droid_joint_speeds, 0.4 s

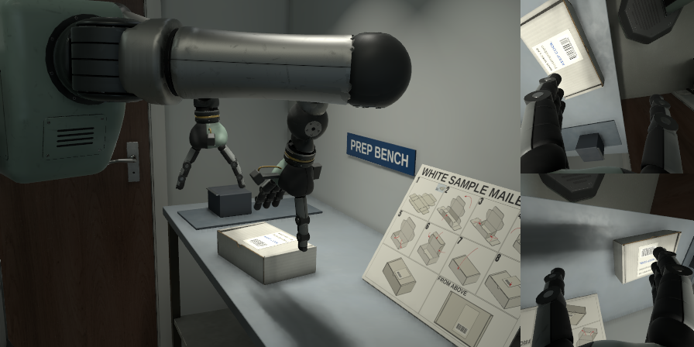R joints 88 53 -94 119 -66 1 74, 472 -148 1054, 7 34 -94, 15 93 35, 126, tips 0 -76 145, 23 74 147, 0 74 147, -23 74 147. L joints 109 32 -111 114 -72 8 137, 480 130 1089, 3 -2 -100, -83 56 -4, 126, tips 0 76 145, 23 -74 147, 0 -74 147, -23 -74 147. Torso joints 869. Base. Camera -262 -962 1391, 62 76 -21, 77 -64 0

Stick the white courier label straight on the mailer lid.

done
